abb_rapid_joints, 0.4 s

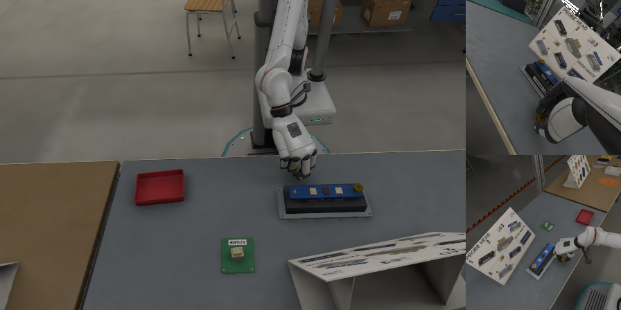R joints 21 -5 131 36 40 -88, 511 -58 33, -1 1 -100, 93 37 0, 18, tips 21 44 176, 33 82 178, 8 84 178, -15 60 80, -31 59 72. Torso joints 358. Base. Camera 1148 -279 840, -66 2 -75, 7 100 -4
MoveAbsJ [21.0,-5.5,131.5,36.1,40.4,-87.8], vmax, fine, tool0;
g_MoveTo 17.6;
Set_thumb [21.5,44.4,176.2];
Set_index [33.3,82.4,177.5];
Set_middle [8.5,84.3,177.7];
Set_ring [-14.7,60.5,80.0];
Set_little [-31.0,59.4,72.4];
Set_torso [358.1];
Set_base [0.0,0.0,0.0];

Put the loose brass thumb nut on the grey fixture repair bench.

MoveAbsJ [21.1,-4.4,132.2,38.4,39.0,-89.7], vmax, fine, tool0;
g_MoveTo 3.0;
Set_thumb [22.5,54.5,173.4];
Set_index [32.6,79.6,176.8];
Set_middle [8.2,79.0,175.3];
Set_ring [-14.2,60.3,80.3];
Set_little [-30.4,59.3,72.4];
Set_base [0.1,0.0,0.0];
